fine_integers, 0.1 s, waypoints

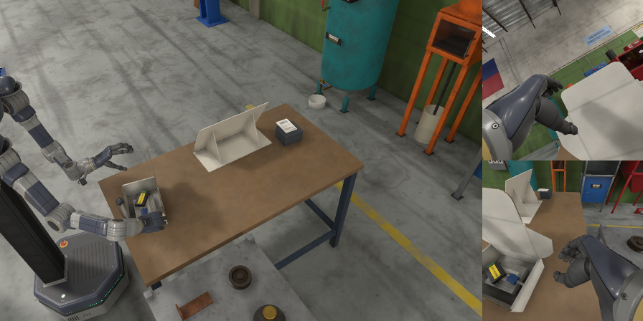R 548 -435 991, 0 58 -81, 100 0 0, 29, tips 15 25 124, 21 69 125, 4 69 125, -13 70 122, -28 72 110. L 501 -134 1081, 88 -6 -47, -47 -4 -88, 90, tips 15 6 124, 21 -99 126, 4 -99 125, -12 -100 121, -28 -100 105. Base. Camera 640 -1421 2186, 21 69 -69, 94 -33 -4
54843,-43484,99108,-18616,-18711,-5982,2918,1468,2476,12450,2086,6875,12523,385,6912,12528,-1260,6995,12191,-2767,7176,10959,50136,-13360,108081,-15842,15721,-10129,8996,1478,588,12440,2130,-9938,12569,364,-9878,12544,-1227,-9964,12146,-2801,-9963,10489,0,0,0

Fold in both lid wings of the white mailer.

54654,-43417,99108,-18681,-18836,-5850,2917,1452,2472,12402,2083,6896,12527,389,6894,12542,-1265,7036,12196,-2764,7155,10957,50351,-15767,108681,-14768,14693,-10231,8890,1485,493,12428,2119,-9895,12545,369,-9877,12535,-1221,-9921,12105,-2830,-9934,10481,-11,-56,1
